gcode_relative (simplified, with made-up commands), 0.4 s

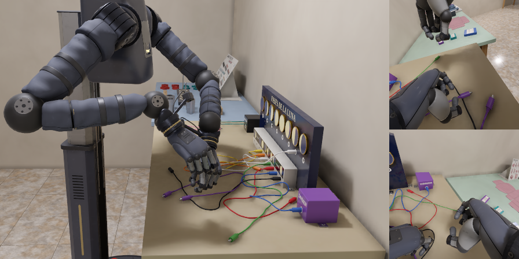R 335 -329 138, 22 26 -94, 77 -64 0, 10, tips 17 29 107, 18 65 107, 7 43 74, -10 40 66, -21 39 59. L 305 -230 32, -32 -13 -94, -37 93 0, 9, tips 17 -29 106, 17 -65 108, 7 -43 74, -10 -40 66, -22 -39 60. Base. Camera 375 -1307 558, -6 95 -30, 100 8 2

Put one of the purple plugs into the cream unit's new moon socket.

T1 G91 G1 X0.0 Y0.0 Z0.0 A0.0 B0.0 C0.0 S9.7
T2 G91 G1 X-12.5 Y-5.3 Z-17.3 A0.0 B0.1 C-2.9 S11.7
T2 M100 (thumb) -0.1 2.0 0.0
T2 M100 (index) 0.1 -0.7 -1.0
